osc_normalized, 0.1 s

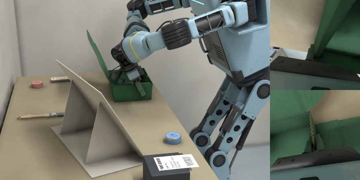R 498 -116 19, 46 -4 -89, -7 -100 1, 11. L 440 128 38, -41 4 -91, -8 -100 -1, 9. Base. Camera 833 1857 671, -19 -92 -33, -98 21 -1

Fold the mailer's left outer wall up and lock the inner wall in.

[0.000, 0.000, 0.000, 0.000, 0.000, 0.000, 0.81, -0.007, 0.001, -0.021, -0.010, 0.017, -0.012, 0.87, 0.000, 0.000, 0.000]
